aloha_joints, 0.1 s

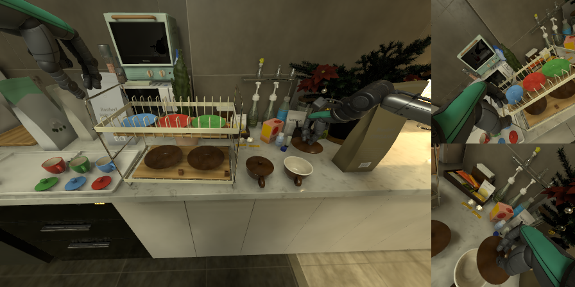R joints 102 69 -90 96 75 -62 29, 580 -344 168, 0 0 -100, 100 2 0, 9, tips 14 34 124, 23 56 125, 6 59 125, -10 43 55, -22 42 51. L joints 149 73 -98 122 90 -88 49, 422 249 397, 17 1 -98, -99 0 -17, 23, tips 15 -28 125, 23 -66 126, 6 -66 125, -10 -40 66, -21 -39 60. Torso joints 260. Base. Head 0 30. Camera 139 0 469, 81 0 -59, 0 -100 0
[2.605, 1.268, -1.708, 2.129, 1.577, -1.527, 0.854, 0.24, 0.015, -0.028, 0.125, 0.023, -0.066, 0.126, 0.006, -0.066, 0.125, -0.010, -0.040, 0.066, -0.021, -0.039, 0.060, 1.781, 1.210, -1.574, 1.679, 1.317, -1.078, 0.515, 0.09, 0.014, 0.034, 0.124, 0.023, 0.056, 0.125, 0.006, 0.059, 0.125, -0.010, 0.043, 0.055, -0.022, 0.042, 0.051, 0.260, 0.000, 0.000, 0.000, 0.001, 0.519]

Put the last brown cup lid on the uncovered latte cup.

[2.606, 1.270, -1.707, 2.130, 1.578, -1.528, 0.854, 0.24, 0.015, -0.028, 0.125, 0.023, -0.066, 0.126, 0.006, -0.067, 0.125, -0.010, -0.040, 0.066, -0.021, -0.039, 0.060, 1.760, 1.240, -1.584, 1.744, 1.265, -1.049, 0.564, 0.00, 0.015, 0.050, 0.119, 0.022, 0.050, 0.123, 0.005, 0.050, 0.120, -0.010, 0.043, 0.056, -0.021, 0.041, 0.051, 0.260, 0.000, 0.000, 0.000, 0.002, 0.521]
